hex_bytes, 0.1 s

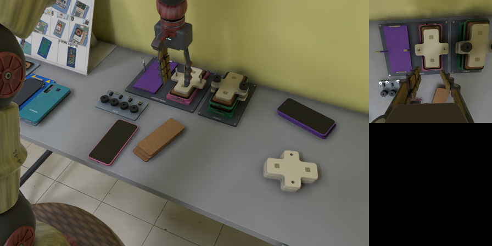R -39 651 791, 1 100 1, 90 0 -44, 57. Base. Camera 744, -2 73 68, 100 2 0

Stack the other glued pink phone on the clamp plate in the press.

6B57937F28008008005CC800800800
